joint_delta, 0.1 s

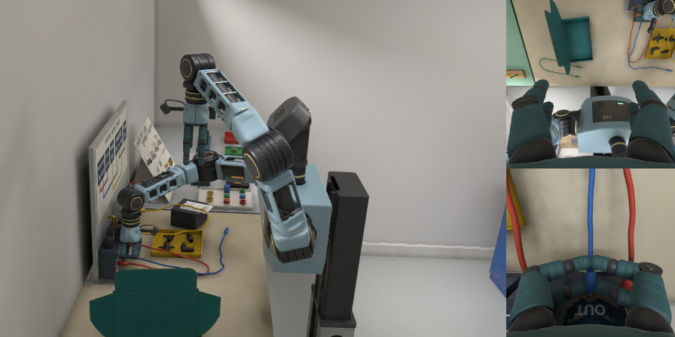R joints 83 34 -96 76 87 -79 -47, 546 -184 46, 0 0 -100, 0 100 0, 0, tips 19 -6 110, 19 7 110, -19 12 108, -19 -13 108. L joints 164 21 -116 74 -26 115 -38, 328 108 545, 0 0 -100, 0 -100 0, 112, tips 19 66 131, 19 -66 131, -19 -66 131, -19 66 131. Torso joints 752. Base. Camera 256 1503 1032, -5 -93 -35, -100 3 6

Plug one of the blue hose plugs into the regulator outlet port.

R496474504447505499474500t500504497i500494496m500497499r500503498 L495497498494498500496500
